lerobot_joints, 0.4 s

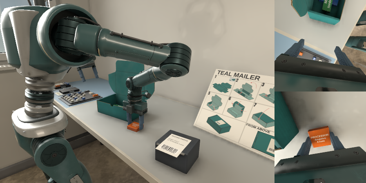R joints 74 46 -113 119 61 -67 68, 326 -173 17, 0 0 -100, 24 -97 0, 57. L joints 106 87 -119 131 95 -61 -36, 330 272 177, 10 -36 -93, -97 -24 -1, 96. Torso joints 471. Base. Camera -170 -772 422, 62 73 -29, 76 -65 -2
{"right_j1.pos": 73.6, "right_j2.pos": 45.8, "right_j3.pos": -113.1, "right_j4.pos": 118.7, "right_j5.pos": 61.1, "right_j6.pos": -66.6, "right_j7.pos": 67.8, "right_grip.pos": 52, "left_j1.pos": 106.2, "left_j2.pos": 87.2, "left_j3.pos": -119.1, "left_j4.pos": 130.7, "left_j5.pos": 94.8, "left_j6.pos": -61.1, "left_j7.pos": -36.5, "left_grip.pos": 87, "t1.pos": 470.9, "forward.pos": 0.0, "left.pos": 0.0, "turn_left.pos": 0.0}

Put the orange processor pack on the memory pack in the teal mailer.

{"right_j1.pos": 80.1, "right_j2.pos": 47.6, "right_j3.pos": -110.2, "right_j4.pos": 126.2, "right_j5.pos": 67.5, "right_j6.pos": -72.6, "right_j7.pos": 69.7, "right_grip.pos": 49, "left_j1.pos": 106.1, "left_j2.pos": 87.2, "left_j3.pos": -119.1, "left_j4.pos": 130.6, "left_j5.pos": 94.8, "left_j6.pos": -61.0, "left_j7.pos": -36.6, "left_grip.pos": 87, "t1.pos": 471.2, "forward.pos": -0.2, "left.pos": 0.0, "turn_left.pos": 0.0}
